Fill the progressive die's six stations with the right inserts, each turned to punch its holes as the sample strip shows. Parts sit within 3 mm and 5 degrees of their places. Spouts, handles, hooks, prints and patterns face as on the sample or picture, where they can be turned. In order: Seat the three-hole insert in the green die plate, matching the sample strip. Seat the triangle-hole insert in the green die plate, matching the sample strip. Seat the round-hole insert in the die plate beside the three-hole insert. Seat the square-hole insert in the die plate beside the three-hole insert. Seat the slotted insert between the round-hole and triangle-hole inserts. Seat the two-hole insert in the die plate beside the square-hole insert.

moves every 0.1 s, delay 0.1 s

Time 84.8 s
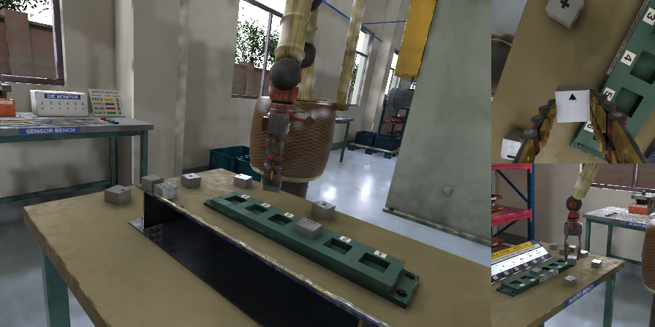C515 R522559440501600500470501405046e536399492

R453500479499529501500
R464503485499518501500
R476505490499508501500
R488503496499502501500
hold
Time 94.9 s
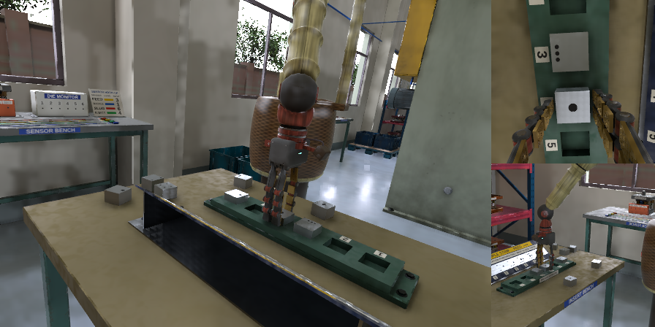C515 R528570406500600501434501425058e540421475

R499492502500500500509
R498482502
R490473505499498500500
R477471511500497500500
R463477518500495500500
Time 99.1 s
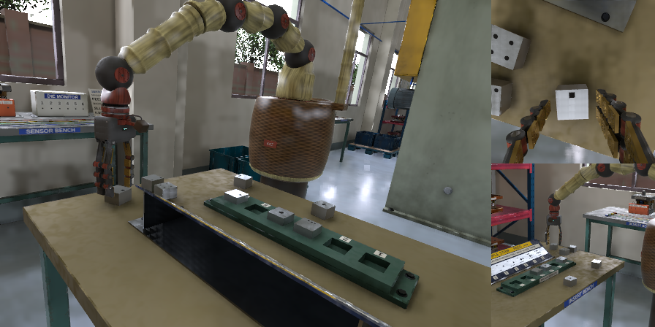C515 R421571427500600500468500405067e483446492

R501501502500500500460
R501499502500500500460
R501498501499500501460
R501498501499500500490
R501498501500500500490
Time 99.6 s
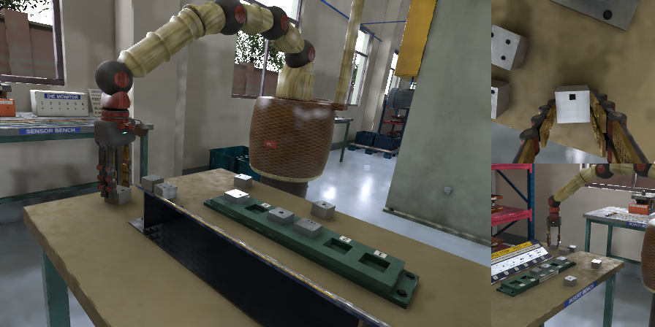C515 R421572427500600500468500405046e483447492

R501496501500500500490
R502486501500498501500
R504472500499494500500
R513455497500484500500
R525447494500475500500
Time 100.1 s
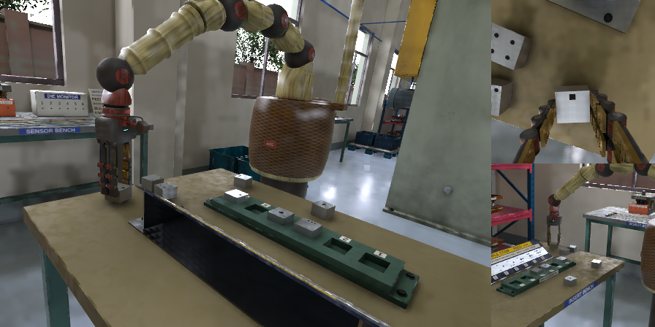C515 R422569427500600500472500404046e483442493

R540452490500469500500
R551464486500468500500
R558478484501467500500
R560486483501467500500
R561492483500467499500
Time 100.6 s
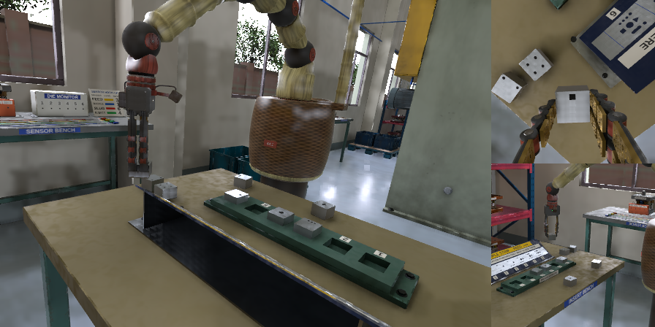C515 R441550420499600500521500402046e495422491

R560495483500467499500
R560497484500467499500
R560496485500468499500
R561497485500468499500
R560497484500467499500
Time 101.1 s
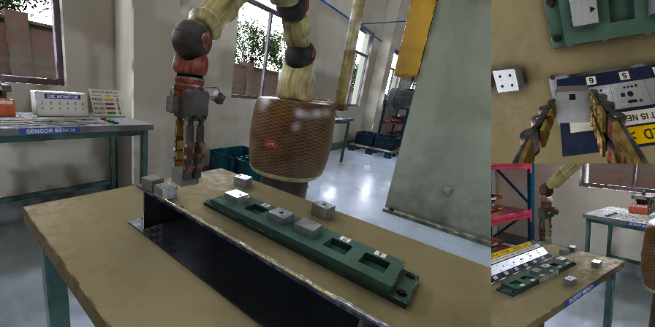C515 R471549410499600500571501430046e511416485

R560496484500467499500
R559496484499468499500
R560497485499468499500
R560497485500468500500
R560497484500467500500
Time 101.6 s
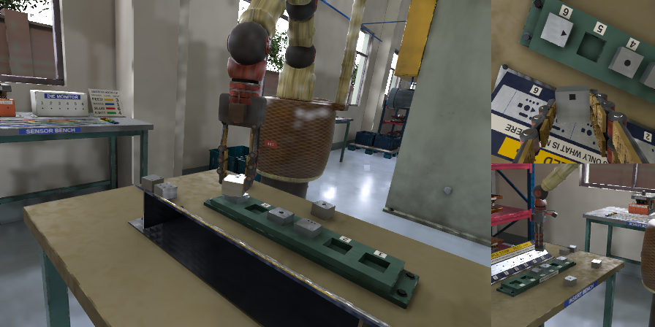C515 R501549400500600500598500480046e527414479

R560497484500467499500
R559498484500468499500
R559498484499468499500
R559501484499468499500
R558507486500468499500
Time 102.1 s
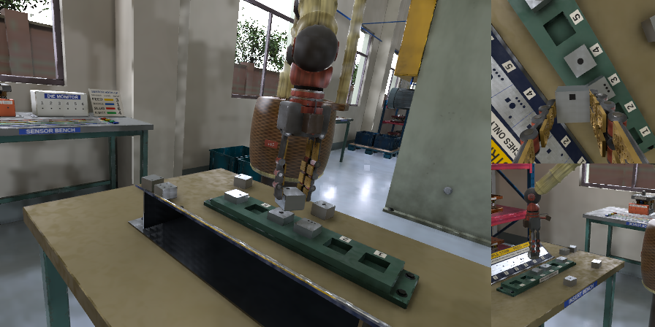C515 R532549389499600500593500536046e544417474

R552515488500471500500
R542521489499475500500
R526523494499484499500
R512519498
R502509501499499499500
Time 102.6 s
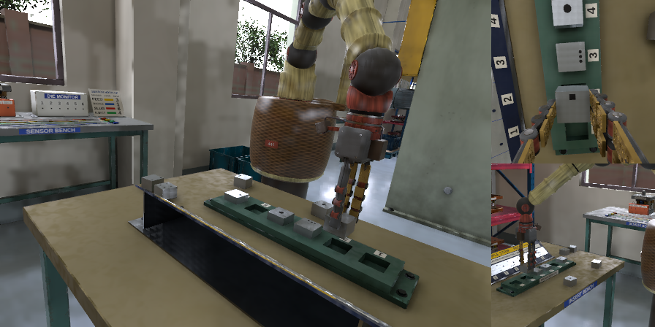C515 R555559382499600501567500574046e557428469

R499501501
hold
hold
hold
hold
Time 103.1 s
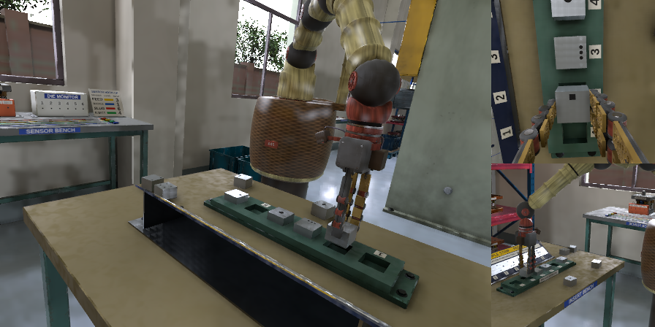C515 R556562381500600500566500575046e557431468

hold
R498496503
hold
hold
hold
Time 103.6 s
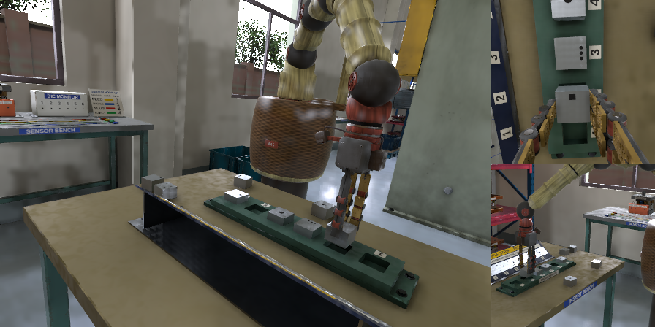C515 R556562381500600500566500575046e557430468

R500500501500500501500
R500504501
R500506502
R500505502499500500500
R500504502
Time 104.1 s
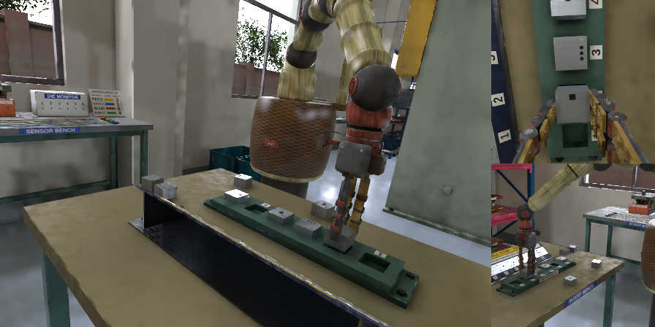C515 R556565381499600500566500575046e557433467

R500505502
R500506502
R500506502
hold
hold
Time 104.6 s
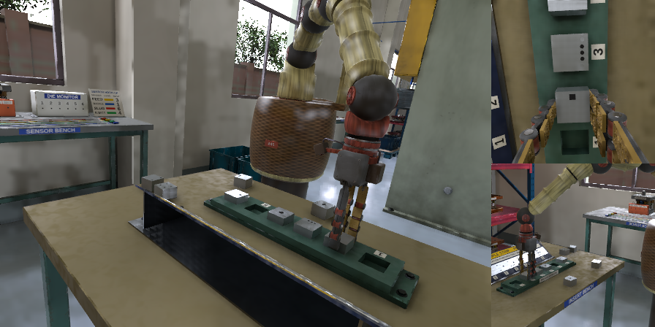C515 R556569381499600500566501575046e557436467

R499498501
hold
hold
R499499502500500500512
hold
hold
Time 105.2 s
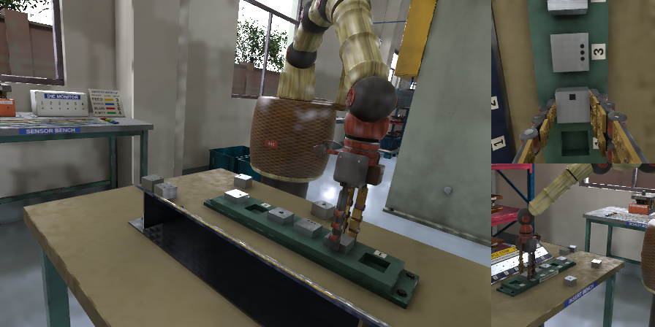C515 R556569381499600500566501575046e557436467

hold
hold
hold
R500491502500500500510
R500480503500502500500
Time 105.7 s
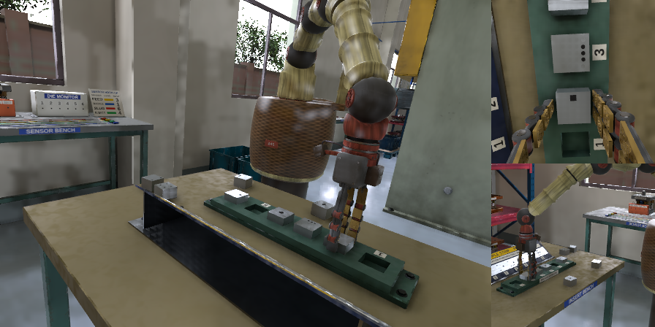C515 R556569381499600500566501575058e557436467

R495469510499506500500
R488465522500512500500
R479470537500517500500
R473481548500521500500
R469492556501522500500
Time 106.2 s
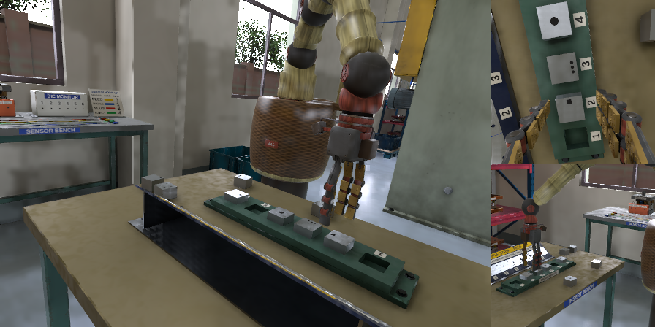C515 R552557389499600499576501564068e555421472

R468497557501523500500
R467498556501523500500
R468499557501523500500
R468498557501522500500
R468498558501522500500
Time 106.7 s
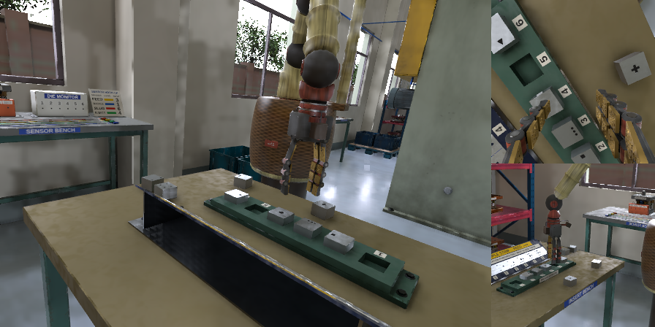C515 R537556417499600499595501530068e546405484

R468498558501522500500
R468498557501523500500
R468498557501523500500
R468499557501522500500
R469501557501522500500
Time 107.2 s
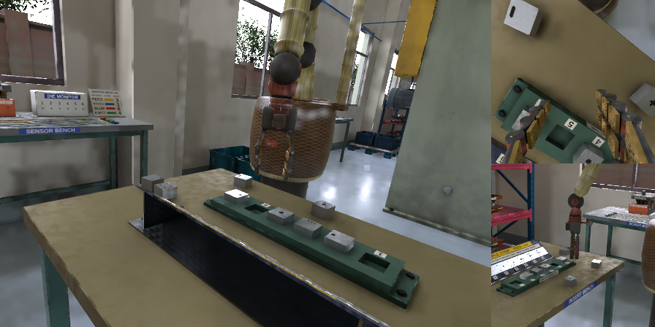C515 R522555446500600499600500490068e536395497

R469503556501522500500
R470507553500521501500
R473512548500519501500
R480516537501514501500
R487518522501507500500
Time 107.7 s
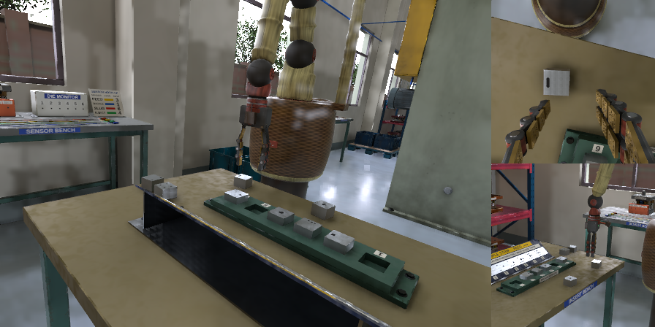C515 R509559474500600499589499455068e525392508

R494515510
R498507504
R500500501500500501500
hold
hold
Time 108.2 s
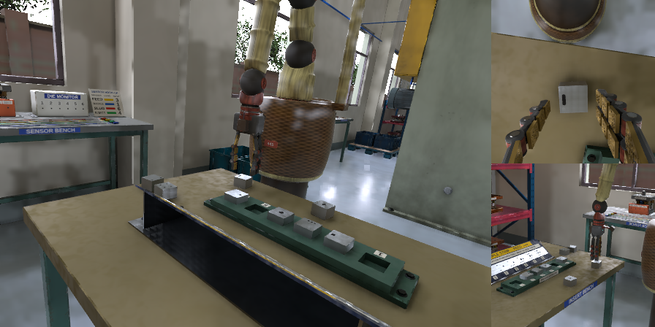C515 R505565480500600500586500449068e521396507

R500505502
R500512501500501500492
R500517501
R499515501500500500466
R500511502
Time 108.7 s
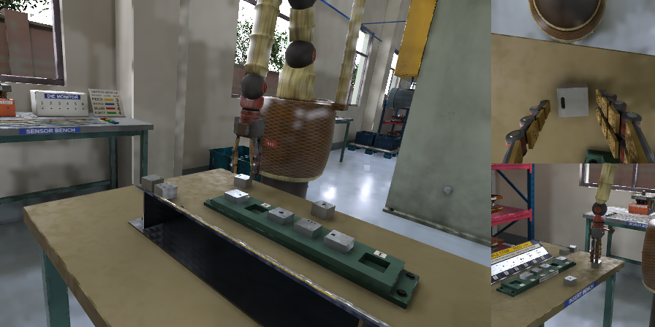C515 R505569480500600500586500448068e520399505

R500505502499500500460
R500500501499500500460
R499498501500500500460
R499498501500500500460
R500499501500500500460
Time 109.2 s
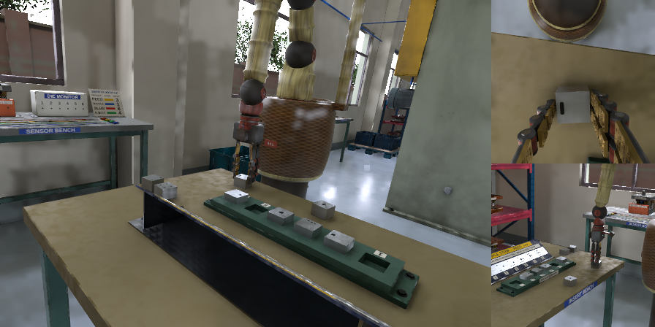C515 R506573480500600500586500449050e519402503

R500499501500500500490
R500497501500500500490
R500488500500498500490
R500477497500495500500
R502465488499486500500
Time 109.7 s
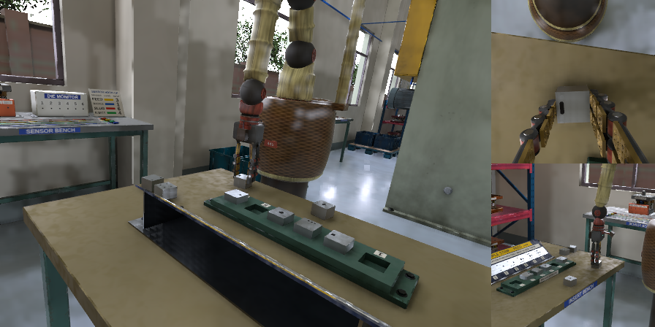C515 R506572480500600501586500449046e519401504

R505460478500477500500
R507464464500470500500
R508473452500467500500
R509485446500465499500
R509491444499465499500
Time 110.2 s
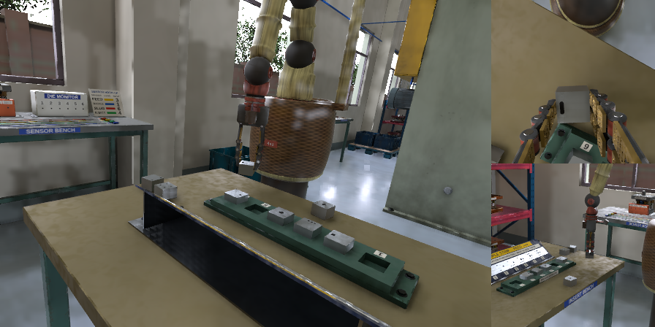C515 R508556466500600501599501487046e526392505

R510495445499465499500
R510496446499465500500
R511496446499465500500
R511498446498466500500
R509503451498470500500
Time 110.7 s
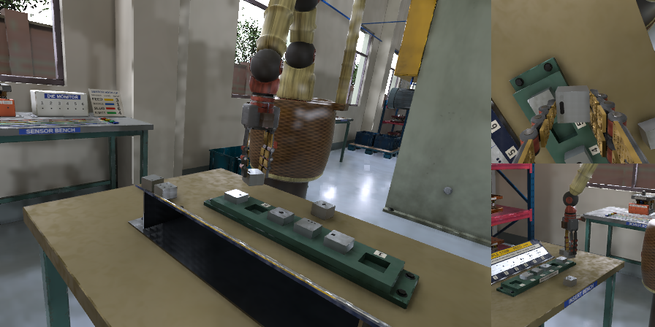C515 R512555437500600501588499547046e531399493

R507508459499476500500
R504512474499485500500
R502513487
R500508498
R500500501499500500500
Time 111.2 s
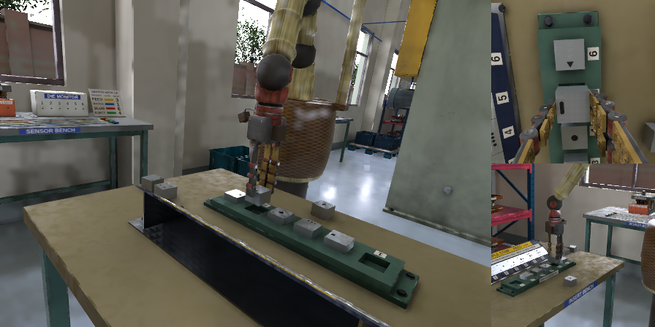C515 R514561418499600501566500575046e533410484

hold
hold
hold
hold
R499501501
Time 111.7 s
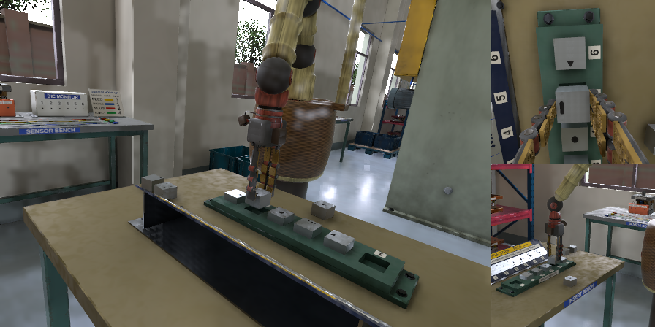C515 R514562418499600500566500575046e533411483

R499505502500499500500
R499507502
R499506502
R499505502
R500505502
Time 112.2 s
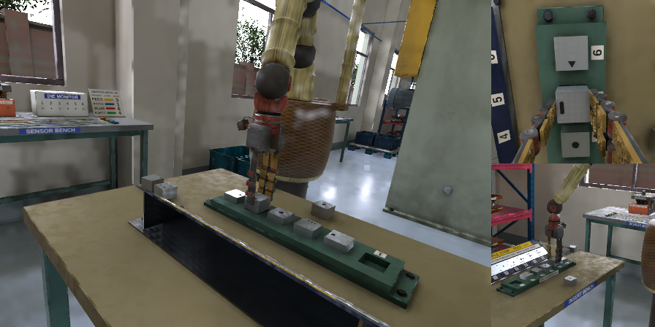C515 R514565418499600500566500575046e532413482

R500506501
R500506501
hold
hold
hold
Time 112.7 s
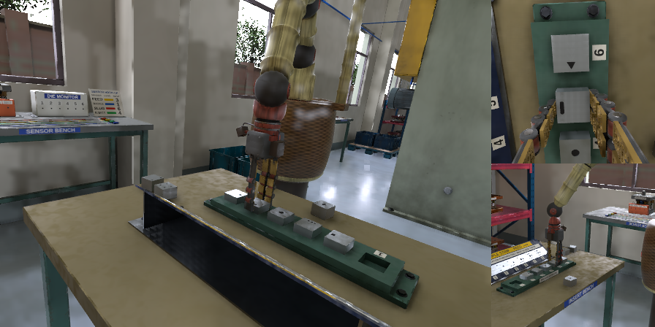C515 R514569418500600500566500575046e532416481

hold
R499500501500500500512
hold
hold
hold
hold
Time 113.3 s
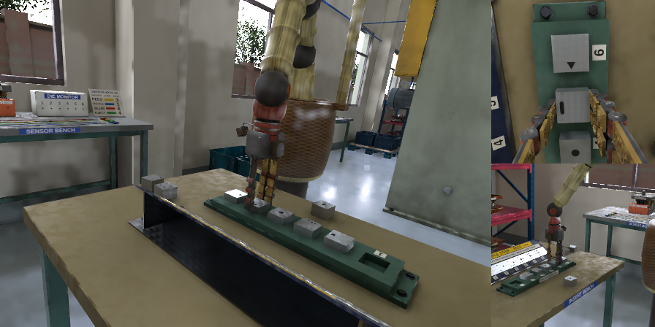C515 R514569418500600500566500575046e532417481

hold
hold
hold
R500493502499500500510
R499483502
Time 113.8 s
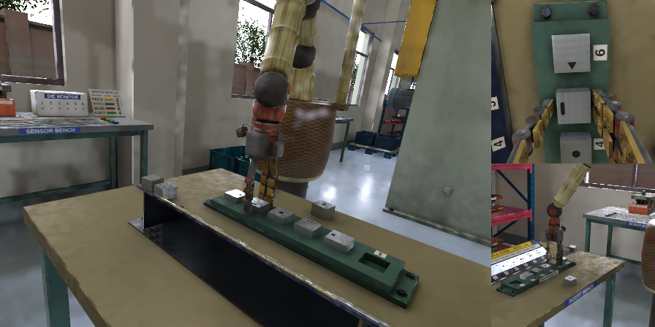C515 R514569418499600500566500575058e532417481

R491474505
R478471510500499500500
R465477517501497500500
R455485520501497499500
R450494523500497499500
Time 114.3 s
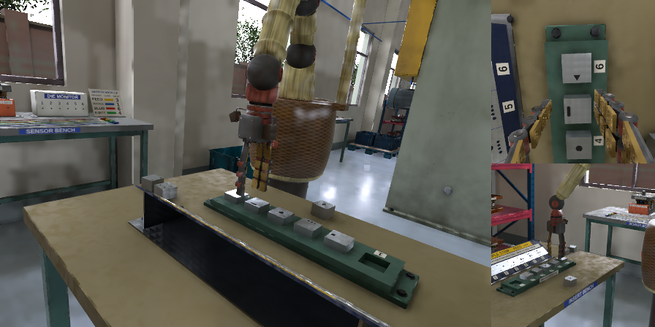C515 R507559422499600499564501577067e528408486

R447497523500497500500
R448498523500497501500
R448498523500497501500
R449498523500497501500
R448498523500497500500
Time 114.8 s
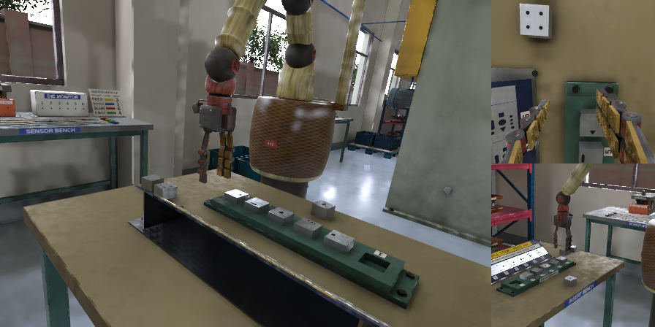C515 R481558434500600500560500580068e514407493

R448499523500497500500
R448499523500497501500
R448500523500497501500
R448501523500497501500
R451505522500497500500
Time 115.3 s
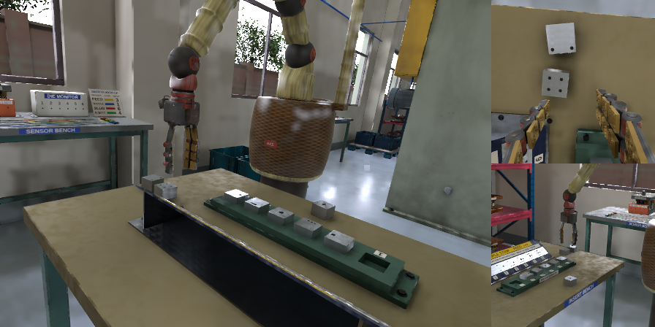C515 R455558446500600500556500583068e499409500

R457508520
R467511516501498501500
R479512510
R491510504
hold
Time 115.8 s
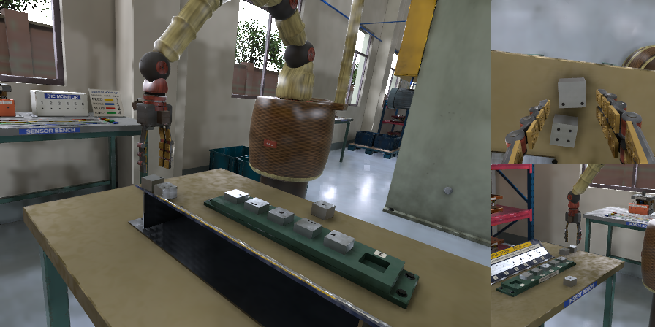C515 R436563456501600500552499585068e488416505

hold
R502498501
hold
hold
hold
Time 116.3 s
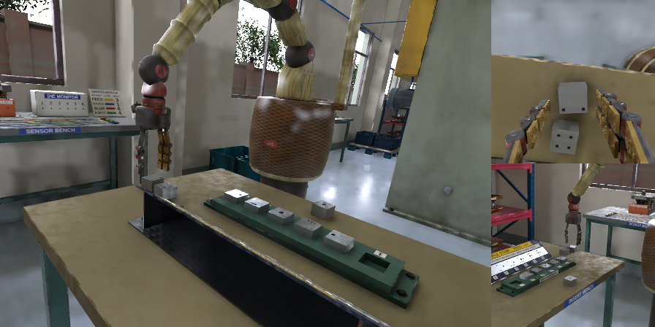C515 R435565456500600501552500585068e487418505

hold
R502498500
hold
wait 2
R501505501499501500500
R501512501499502500492
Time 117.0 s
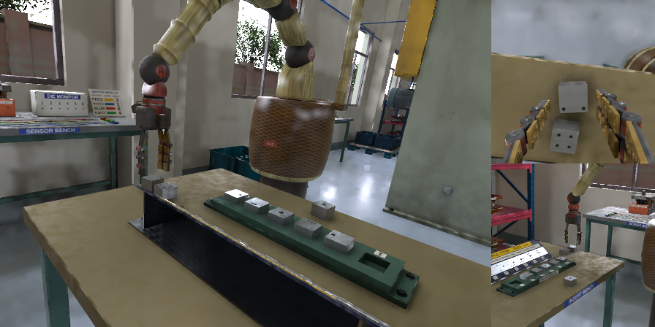C515 R436565456500600501552500585068e487418505

R501517502
R501515501500500500466
R501510501
R501505501
hold
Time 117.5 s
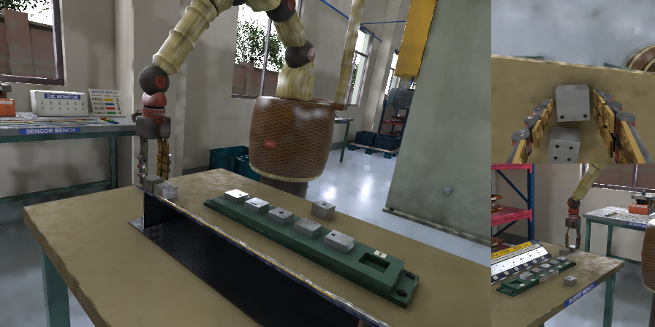C515 R436572456500600500554500584060e486423503

hold
R501498501500500500490
R501498501500500500490
R501496501
R502487500
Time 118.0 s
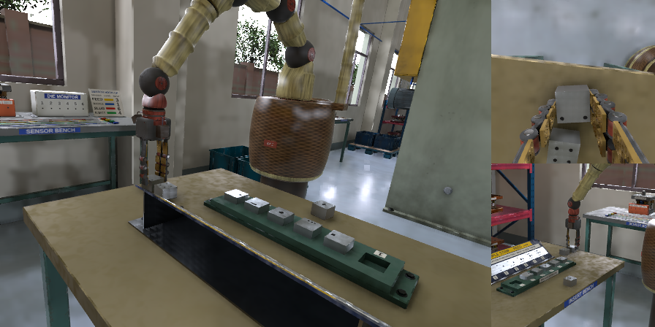C515 R436573456500600500553500585046e486423503

R504475499
R512460492500501501500
R523453487500502500500
R536458480
R545470475500501500500
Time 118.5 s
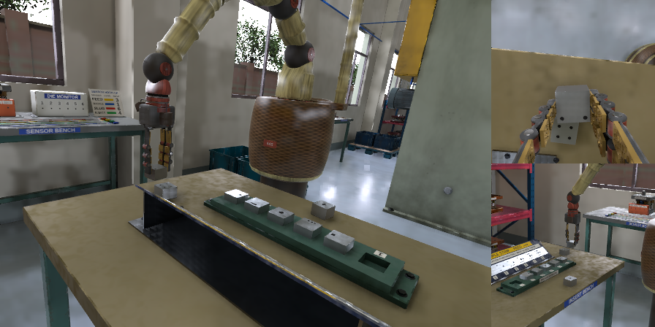C515 R440561453500600500555500584046e491413504

R550483471500502500500
R551489470
R551493471500502499500
R551495472
R551496472500501500500
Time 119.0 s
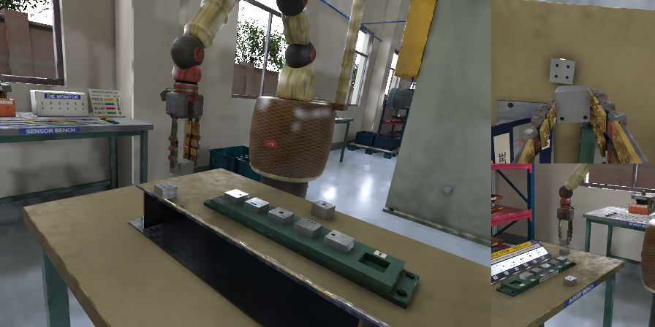C515 R463553438499600500557500582046e505406497

R551496472500501500500
R551497472500502499500
R550497471499502499500
R550497471
R550497472499501500500
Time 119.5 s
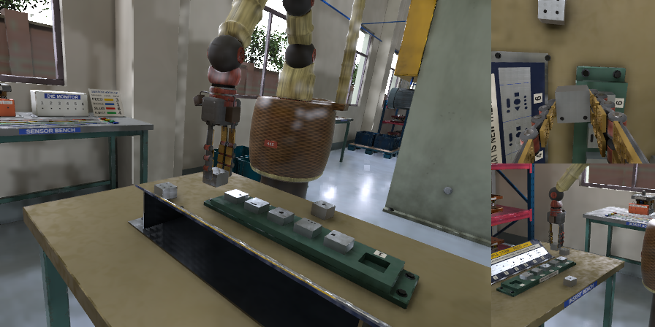C515 R486552423500600501559499581046e519407489

R550497472500502500500
R550497472
R550497472499502499500
R550496472
R550496472499502499500
